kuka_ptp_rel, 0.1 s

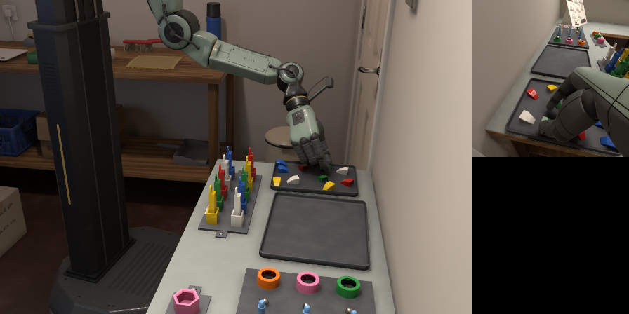R joints -6 16 60 -47 -59 123, 688 -62 33, 50 3 -86, 5 -100 0, 13, tips 20 33 149, 21 79 150, 8 52 90, -13 49 79. Torso joints 784. Base. Camera 864 -1290 617, -30 85 -42, 94 34 1

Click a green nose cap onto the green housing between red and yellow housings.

PTP_REL {A1 0.44, A2 -0.03, A3 0.07, A4 0.09, A5 0.29, A6 -0.37}
GRIP(13.1)
